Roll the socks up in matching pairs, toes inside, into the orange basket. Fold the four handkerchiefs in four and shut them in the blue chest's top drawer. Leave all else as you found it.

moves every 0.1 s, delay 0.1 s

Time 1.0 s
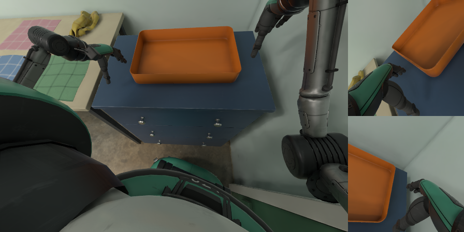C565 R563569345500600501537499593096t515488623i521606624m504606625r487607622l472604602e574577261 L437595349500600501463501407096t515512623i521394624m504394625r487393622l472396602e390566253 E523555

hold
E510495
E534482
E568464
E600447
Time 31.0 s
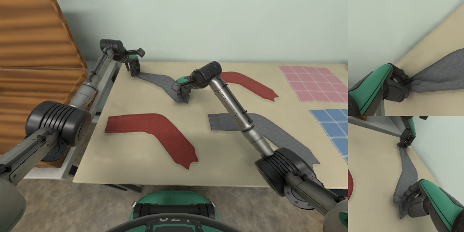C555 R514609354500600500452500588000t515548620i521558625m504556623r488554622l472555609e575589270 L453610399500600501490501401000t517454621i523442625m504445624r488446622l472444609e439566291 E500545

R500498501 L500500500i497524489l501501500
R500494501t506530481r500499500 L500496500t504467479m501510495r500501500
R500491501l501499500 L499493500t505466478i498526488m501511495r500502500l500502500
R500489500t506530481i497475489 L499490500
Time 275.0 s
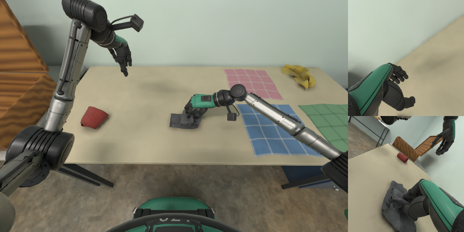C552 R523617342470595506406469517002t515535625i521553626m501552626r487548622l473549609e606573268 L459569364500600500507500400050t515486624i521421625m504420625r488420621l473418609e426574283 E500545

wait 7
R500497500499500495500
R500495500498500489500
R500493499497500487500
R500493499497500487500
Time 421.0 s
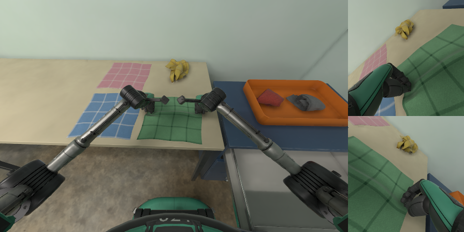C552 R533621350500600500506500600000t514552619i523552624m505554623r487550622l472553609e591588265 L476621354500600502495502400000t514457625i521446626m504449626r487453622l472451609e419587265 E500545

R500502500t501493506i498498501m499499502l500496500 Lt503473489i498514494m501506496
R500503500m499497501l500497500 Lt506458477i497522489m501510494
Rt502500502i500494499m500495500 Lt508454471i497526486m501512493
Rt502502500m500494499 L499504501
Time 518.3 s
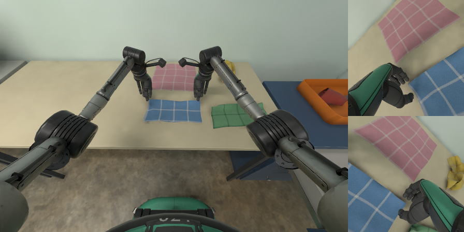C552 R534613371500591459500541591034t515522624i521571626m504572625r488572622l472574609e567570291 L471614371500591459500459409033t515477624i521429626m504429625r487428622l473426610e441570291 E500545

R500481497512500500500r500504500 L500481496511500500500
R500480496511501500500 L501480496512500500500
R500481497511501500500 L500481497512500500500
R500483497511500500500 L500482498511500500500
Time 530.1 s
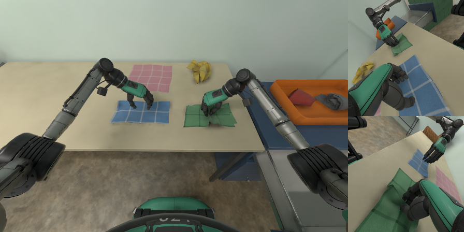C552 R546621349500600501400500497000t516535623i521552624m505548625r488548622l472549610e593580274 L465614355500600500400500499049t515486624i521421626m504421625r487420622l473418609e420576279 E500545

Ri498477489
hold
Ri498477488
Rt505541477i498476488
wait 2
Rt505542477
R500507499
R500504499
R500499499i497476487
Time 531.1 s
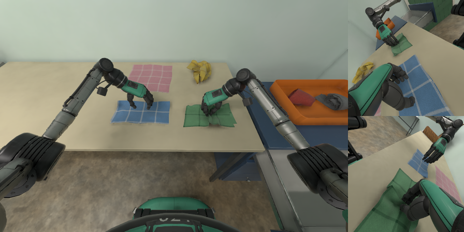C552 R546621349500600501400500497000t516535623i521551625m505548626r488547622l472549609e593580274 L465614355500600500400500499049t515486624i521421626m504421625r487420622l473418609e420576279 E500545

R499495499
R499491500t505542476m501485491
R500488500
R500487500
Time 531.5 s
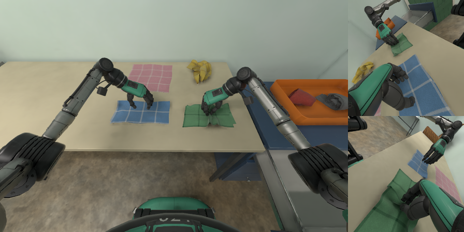C552 R545619348500600500400500497000t516536623i521551625m504549626r488547622l472549609e593580274 L465614354500600500400500499049t515486624i521421626m504421625r487420622l473418609e420576278 E500545

R500488500i497475487
R500489500
R500489500
R500489500
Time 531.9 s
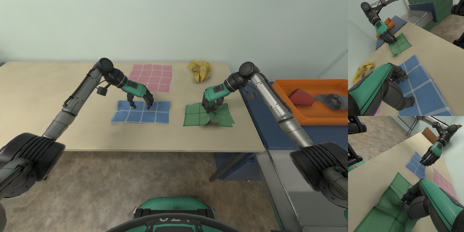C552 R546614349500600501400500497000t516536623i521552626m503548626r488547622l472549609e594578274 L465614354500600500400500499049t515486624i521421626m504421625r487420622l473418609e420576279 E500545

R500492500i497474486
hold
hold
hold
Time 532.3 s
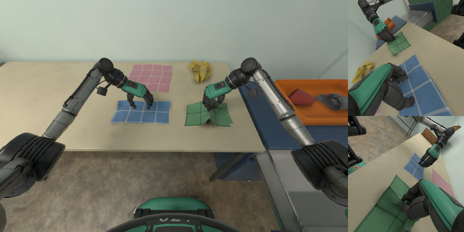C552 R546611349500600501400500497000t516536623i521551626m503548626r488547622l472549609e594578275 L465614354500600500400500499049t515486624i521421626m504421625r487420622l473418609e420576279 E500545

hold
hold
R499492500 L500502500
R499485500 L500504500
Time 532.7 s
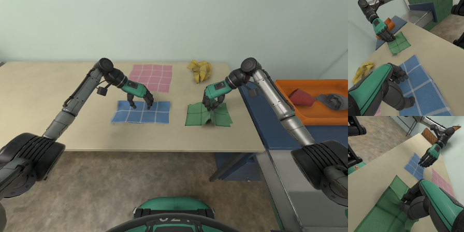C552 R546611349500600501400500497000t516536623i521551626m503548626r488547622l472549609e594578275 L465614354500600500400500499049t515486624i521421626m504421625r487420622l473418609e420576279 E500545

R500481500 L500505500
R500481500 L500505500
R500481500 L500505500
R500481500 L499505500
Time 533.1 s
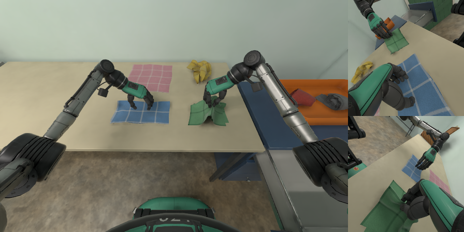C552 R545605349500600501400500497000t516536623i521551626m503548626r488547622l472549609e595576276 L465616354500600500400500499049t515486624i521421626m504421625r487420622l473418609e421577279 E500545

R500481500 L499505500
R500481500 L500504500
R499482500 L500504500
R500484500 L500503500
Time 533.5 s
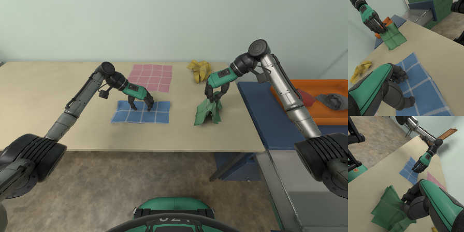C552 R546596349500600501400500497000t516536623i521551626m503548626r488547622l472549609e595573278 L465618355500600500400500499049t515486624i521421626m504421625r487420622l473418609e421577278 E500545

R500484500 L500502499
R500483500 L500502499
R500483500 L500503500
R499483500 L500503500
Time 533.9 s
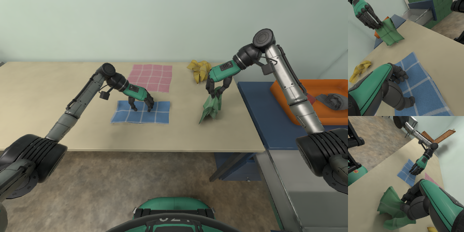C552 R546589349501600501400501497000t516536623i521551626m503548626r488547622l472549609e595571280 L465620354500600500400500499049t515486624i521421626m504421625r487420622l473418609e421577278 E500545

R499484500 L500502500
R500485500 L500502500
R500490500
hold
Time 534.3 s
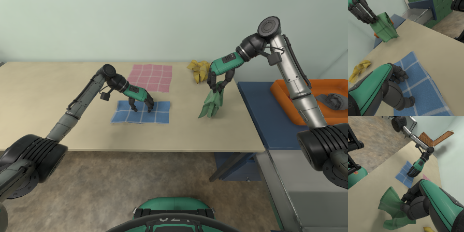C552 R545582349501600501400501497000t516536623i521551626m503548626r488547622l472549609e595569282 L465621355500600500400500499049t515486624i521421626m504421625r487420622l473418609e421578278 E500545

hold
hold
hold
hold
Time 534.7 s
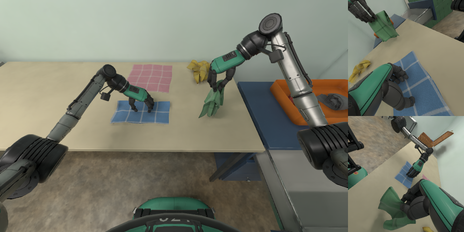C552 R545581349501600501400501497000t516536623i521551626m503548626r488547622l472549609e594568282 L465621355500600500400500499049t515486624i521421626m504421625r487420622l473418609e421578278 E500545

hold
L501500500
hold
hold
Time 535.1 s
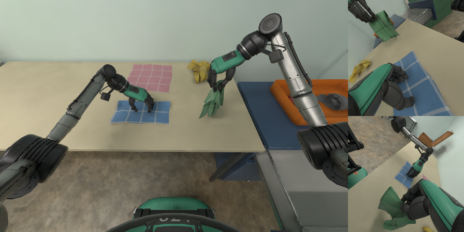C552 R545581349501600501400501497000t516536623i521551626m503548626r488547622l472549609e594568282 L465621355500600500400500499049t515486624i521421626m504421625r487420622l473418609e421578278 E500545

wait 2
L500502499
L500505499
L500507499
L499508500500500501500
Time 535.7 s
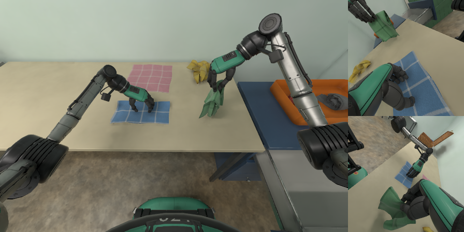C552 R545581349501600501400501497000t516536623i521551626m503548626r488547622l472549609e594568283 L466621355500600500400500499049t515486624i521421625m504421625r487420622l473418609e421578278 E500545

Li500499500
Lm501499500
hold
L499507499i500498500m500498501
Lt500499500
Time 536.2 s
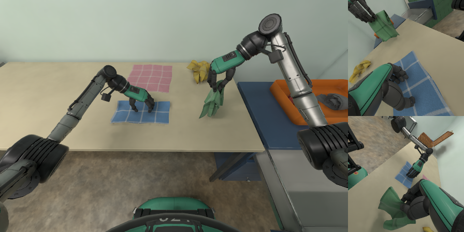C552 R545581349501600501400501497000t516536623i521551626m503548626r488547622l472549609e594569283 L466621355500600501400500499050t515486624i521421625m504421625r487420622l473418609e422578279 E500545

hold
hold
R507503499
R515507496 Li500498501
R518509495
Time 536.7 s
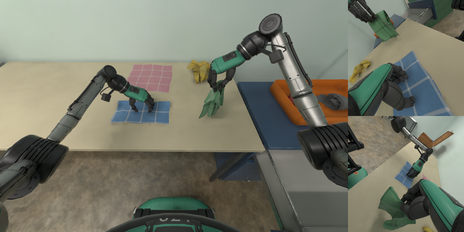C552 R546582349501600501400501497000t516536623i521551626m503548626r488547622l472549609e595569282 L466621355500600501400500499050t515486624i521421625m504421625r487420622l473418609e422578278 E500545

R518508495499501500500
R518508495
R518509495
R517509496
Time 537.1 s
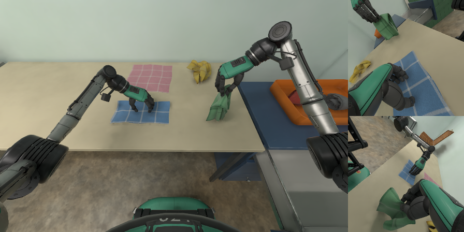C552 R554585346501600500400501498000t516536623i521551626m503548626r488547622l472549609e600570278 L466621355501600501400501499049t515486624i521421626m504421625r487420622l473418609e421578278 E500545

R516509496 Lm500498501
R508511498
R499514501500500498500
R493515503
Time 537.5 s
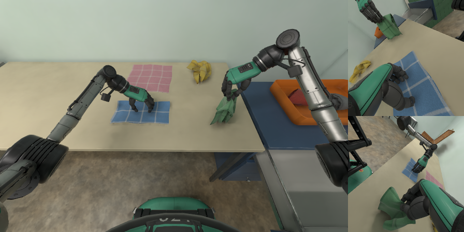C552 R560589344500600500400500498000t516536623i521551626m503548626r488547622l472549609e603571274 L466621355501600501400501499049t515486624i521421626m504421625r487420622l473418609e421578278 E500545

R492515503500500497500 Li500497500
R491514503500500496500
R489512504500500496500
R489511504500500495500
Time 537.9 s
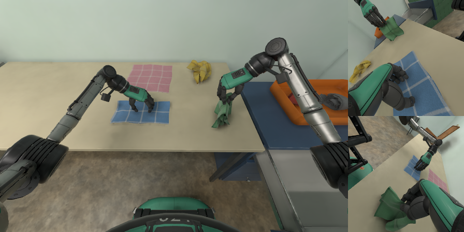C552 R557596345505600500400505498000t516536623i521551626m503548626r488547622l472549609e601573274 L466621355501600501400501499050t515486624i521421625m504421625r487420622l473418609e421578278 E500545

R489511504500500495500
R489512504500500495500
R489512504500500495500
R489511504500500495500
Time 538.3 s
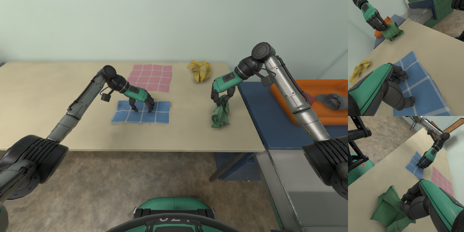C552 R553600347512599500401512498000t516536623i521551626m503548626r488547622l472549609e598574276 L466621355501600501400501499050t515486624i521421625m504421625r487420622l473418609e421578278 E500545

R489511504500500496500
R488511504500500495500
R487511504500500494500 Lm500497501
R487510504500500494500
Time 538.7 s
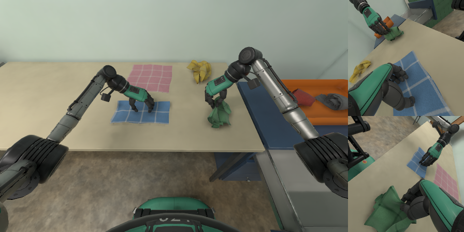C552 R548605348519598500402519498000t516536623i521551626m503548626r488547622l472549609e594574279 L466621355501600501400501499050t515486624i521421625m504421625r487420622l473418609e421578278 E500545

R487510505500500494500
R488510505501500494500
R487511504501500494500
R487511504500500494500
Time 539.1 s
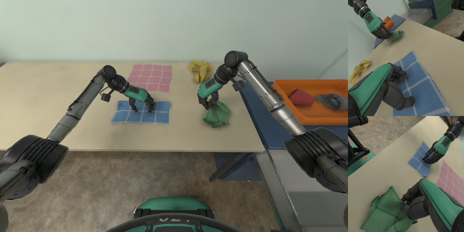C552 R544609350526596500404526498000t516536623i521551626m503548626r488547622l472549609e590574282 L466621355501600501400501499050t515486624i521421625m504421625r487420622l473418609e421578278 E500545

R487510505500499495500
R488508505500500496500
R488507504500500496500
R488506504500500497500
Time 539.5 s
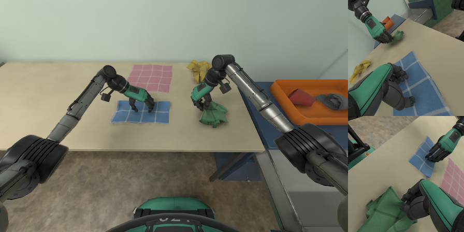C552 R538613351535594500406535498000t516536623i521551626m503548626r488547622l472549609e585574284 L466621355501600501400501499050t515486624i521421625m504420625r487420622l473418609e421578278 E500545

R488506504500500497500
R488506504500500497500
R488506505501500497500
R488506505501500497500
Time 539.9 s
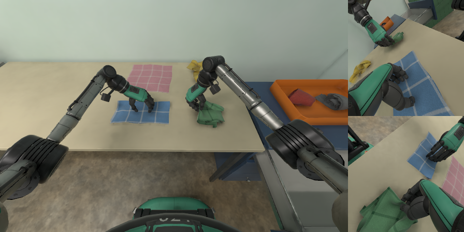C552 R533616353539592500408539498000t516536623i521551626m503548626r488547622l472549609e579573287 L466621355501600501400501499050t515486624i521421625m504420625r487420622l473418609e421578278 E500545

R489506504500500497500
R493504503
hold
hold
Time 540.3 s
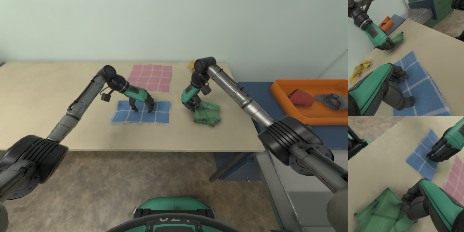C552 R529618354543590500410543498000t516536623i521551626m503548626r488547622l472549609e575572289 L466621355501600501400501499050t515485624i521421625m504420625r487420622l473418609e421578278 E500545

Lt501500500
Lm500498501
hold
R500501501 Lt501501501i500498500
R500501502
hold
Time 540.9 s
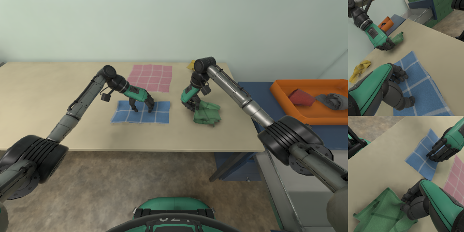C552 R529618354543590501410543498000t516536623i521551626m503548626r488547622l472549609e575572289 L466621355501600501400501499050t515486624i521421625m504421625r487420622l473418609e421578278 E500545

hold
hold
R499500500t504538479i497478488m502489493r500501500l500501500
R498500500t502522491i499492495m501500497r499508500l499507500 Lt500501500m500498502
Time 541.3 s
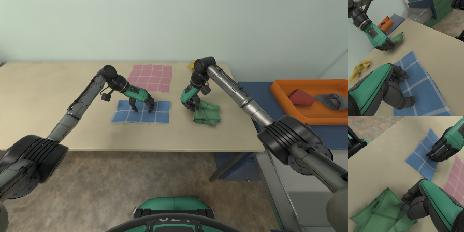C552 R529618355543591501410543498000t516536623i521551626m503548626r488547622l472549609e575572289 L466621355500600501400500499050t515486625i521420625m504421625r487420622l473418609e421578278 E500545

R498499501t499500499i500512500m500513500r500515500l499518501 Li500499500
R497499501t499491501i499514500m500513500r500516500l500516500 Lt500501499
R497499501t499486502i499514500m500515500l501509499 Lt500500499
Rt499490502i500507500m500508500r500506500l501505499 Lm500497501
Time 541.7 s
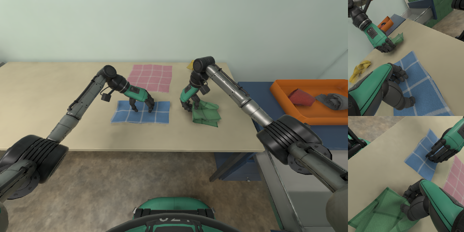C552 R528617354543591501410543498014t516533623i521563625m504561626r487563622l471566610e574572289 L466621355500600501400500499050t515486624i521420625m504421625r487420622l473418609e421578278 E500545

R498499501t500497501i500502500l501503500
R498499501
R498499501t500501500i500499500m500499500
R498499500 Lm500496501
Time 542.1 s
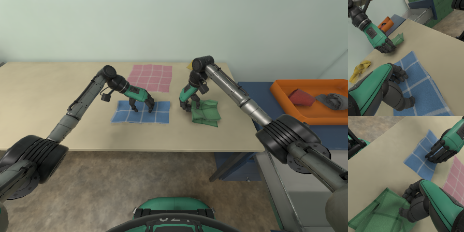C552 R527617355543590501410543499025t515527625i521567625m504567625r487567622l472569609e574572289 L466621355501600501400501499051t515486624i521420625m504421625r487420622l473418609e421578278 E500545

R497499500 Li500500501
hold
Li500501501
R499500501 Li500501500
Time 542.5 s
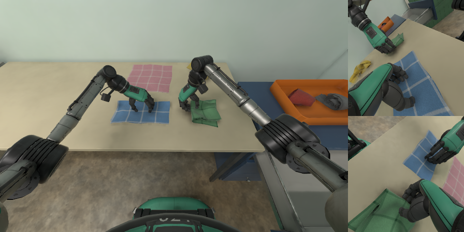C552 R526616354543590501410543498024t515527625i521566625m504566625r487567622l473569609e573572289 L466621355501600501400501499051t515486624i521420626m504420625r487420622l473418609e421578278 E500545

Lm499497501
hold
Rt500499500i500501500m500501500 Lt500499500i500502500m500499501r500501500l500501500
R500497503500500502500t500494500i500506500m500506500r500506500l500506500 L499503499t500496500m500501500r500505500l500506500
R500491507500499504500 L499496499t501491500i500505500m500502500
R501487509500499506500 L500490500t501487499i500507499m500504499r500505500
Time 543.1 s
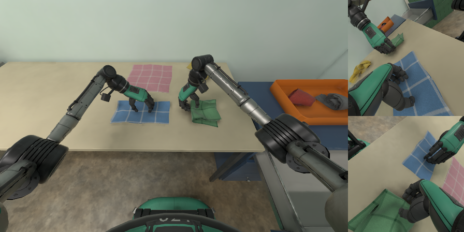C552 R526616355542591501409542498028t515526625i521568625m504568625r487569622l473571610e573571290 L466621355501600501400501499049t515485624i521421626m504421625r487422622l473420609e421578278 E500545

R501485509500500506500 L500485500t500503500i500499500m500501500r500497500l500496500
R501485508500500506500 L500483499i500497500m500499500
R500489506500500504500 L500487499
hold
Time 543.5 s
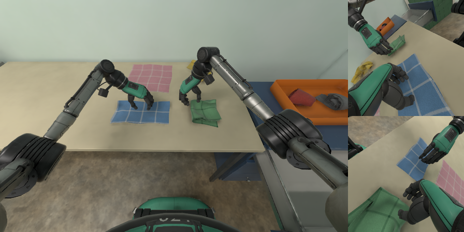C552 R526609359533594501406533498035t515522625i521572625m504572625r487573622l472575609e573569291 L466615355500600500400500499046t515483624i521422625m504422625r487422622l473419609e420577278 E500545

hold
hold
R502498505500500504500t500496500i500504500m500504500r500504500l500504500 L515495495
R503496509500501508500t500494500i500506500m500506500r500506500l500506500 L530491491
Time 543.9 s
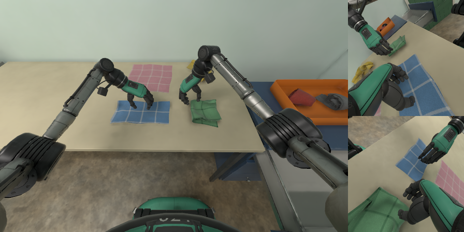C552 R526609359532595501405532497036t515521625i521572625m504572625r487573622l472575609e573568291 L466615354499600500400499499048t515485624i521422625m504422625r487421622l473419609e420576279 E500545

R504495512500501510500 L538490489
R504496512500501509500 L538491489
R503497512501501509500 L537490489
R503497511501501509500 L536490490
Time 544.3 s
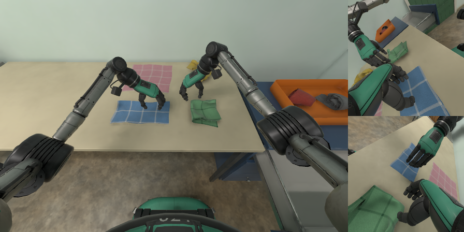C552 R527607364519598500402519499047t515516625i521578625m504578625r487579622l472581609e573567292 L481610350499600500400499499048t515485624i521422625m504422625r487421622l473419609e424578279 E500545

R504497511500501510500 L536490490
R504496511500501509500 L537491490
R503498507500500506500 L534495493
R501501503 L531499496
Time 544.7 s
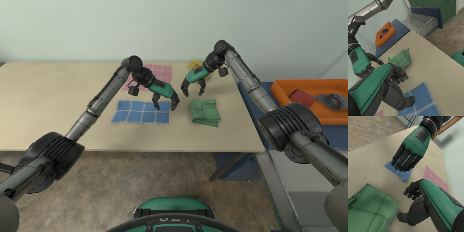C552 R528606368507600500400507500047t515516625i521578625m504578625r487579622l472581609e572565293 L495607346499600500400499499048t515485624i521422625m504422625r487421622l473419609e430580281 E500545

R500503500500500501500 L529502498
R500502500500500501500 L530502499
R501502499500500502500 L530503499e512494508
L530502499e510492509
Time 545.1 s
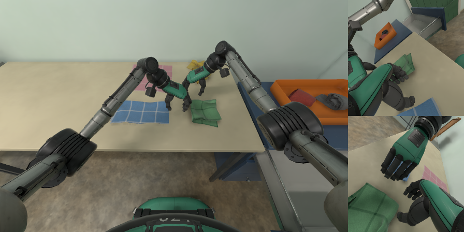C552 R528607369503600500400503499047t515516625i521578625m504578625r487579622l472581609e572565293 L510607345499600500400499499048t515485624i521422625m504422625r487421622l473419609e438579283 E500545

R501502500500500501500 L529502499e514494507
R500502500500500501500 L529502498
R500502500 L530502498
R501502499500500501500 L528502499
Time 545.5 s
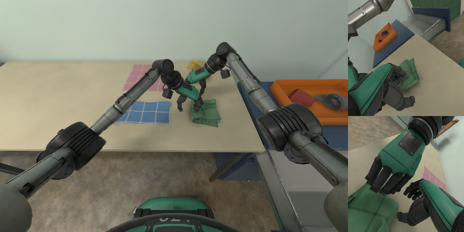C552 R528608369502600500400502499047t515516625i521578625m504578625r487579622l472581609e572565293 L522608345499600499400499499048t515485624i521422625m504422625r487421622l473419609e444577286 E500545

L517501499
L506500499
hold
hold
